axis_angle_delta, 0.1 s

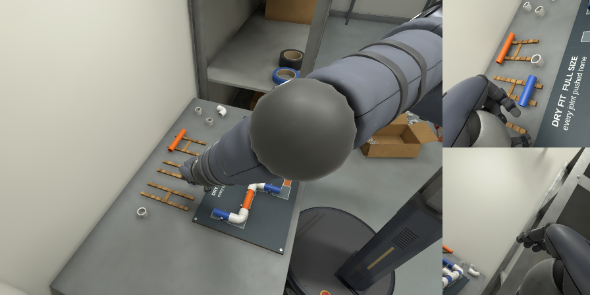R 258 -102 151, 61 61 -50, 36 35 86, 96, tips 15 -12 123, 21 106 124, 4 106 125, -13 107 122, -28 104 102. L 338 504 86, -1 -1 -100, -98 19 1, 14, tips 15 -27 124, 15 -67 126, 6 -43 74, -10 -40 66, -22 -39 60. Camera -36 718 700, 54 -41 -73, -61 -79 -1

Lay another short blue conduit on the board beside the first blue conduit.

right position: 0.0 0.0 0.0; rotation: -0.22 -0.10 -0.97 0.1; thumb: 0.0 0.0 0.0; index: 0.0 0.0 0.0; middle: 0.0 0.0 0.0; ring: 0.0 0.0 0.0; little: 0.0 0.0 0.0
left position: 0.8 0.0 0.0; rotation: 0.07 -0.05 1.00 5.4; gripper: 1.4; thumb: 0.0 0.1 0.0; index: 0.0 0.0 0.0; middle: 0.0 0.0 0.0; ring: 0.0 0.0 0.0; little: 0.0 0.0 0.0
